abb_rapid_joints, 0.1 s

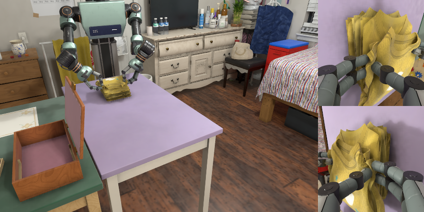R joints 38 7 69 49 -102 94, 617 -139 79, 6 66 -74, 10 -75 -66, 0, tips 0 -7 142, 12 9 145, -12 11 145. L joints 39 -10 69 32 -103 111, 600 12 79, -2 -63 -78, 11 -78 62, 3, tips 0 9 143, 12 -11 145, -12 -10 145. Torso joints 649. Base. Camera 1868 -244 563, -83 30 -46, 36 93 -3
T_ROB_R: MoveAbsJ [38.4,7.0,69.1,48.6,-101.5,94.2], vmax, fine, tool0;
T_ROB_R: g_MoveTo 0.0;
T_ROB_R: Set_thumb [0.0,-6.8,142.3];
T_ROB_R: Set_index [11.5,8.9,144.8];
T_ROB_R: Set_middle [-11.5,11.1,145.5];
T_ROB_L: MoveAbsJ [39.2,-9.8,68.8,31.9,-102.7,110.6], vmax, fine, tool0;
T_ROB_L: g_MoveTo 2.7;
T_ROB_L: Set_thumb [0.0,8.9,142.8];
T_ROB_L: Set_index [11.5,-11.5,144.6];
T_ROB_L: Set_middle [-11.5,-10.2,144.8];
Set_torso [649.2];
Set_base [0.0,0.0,0.0];

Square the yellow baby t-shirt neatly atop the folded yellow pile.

T_ROB_R: MoveAbsJ [38.3,6.0,70.3,46.3,-102.1,94.6], vmax, fine, tool0;
T_ROB_R: Set_thumb [0.0,10.3,132.8];
T_ROB_R: Set_index [11.5,-6.1,137.8];
T_ROB_R: Set_middle [-11.5,-6.8,137.5];
T_ROB_L: MoveAbsJ [39.7,-10.9,68.3,29.6,-103.2,110.6], vmax, fine, tool0;
T_ROB_L: g_MoveTo 0.0;
T_ROB_L: Set_thumb [0.0,-10.9,131.8];
T_ROB_L: Set_index [11.5,5.5,137.5];
T_ROB_L: Set_middle [-11.5,6.1,137.3];
